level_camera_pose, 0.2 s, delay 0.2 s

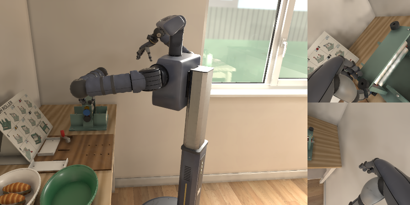R -60 315 1798, 0 100 0, -86 0 50, 96, tips 15 -12 123, 21 106 124, 4 106 125, -13 107 122, -28 104 102. L -398 534 1434, 0 100 0, 97 0 -23, 35, tips 21 -19 125, 21 -69 125, 4 -69 125, -12 -70 122, -28 -72 110. Base. Camera 731, 1 34 94, 100 -4 0
R485579700500600500414500550096t500500500i500500500m500500500r500500500l500500500 L401633609500600500597500477035t500500500i500500500m500500500r500500500l500500500 B500500500

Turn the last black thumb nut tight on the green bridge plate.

R485579699500600500414500550096 L407634611500600500597500477029t494494499r500501500 B500500501
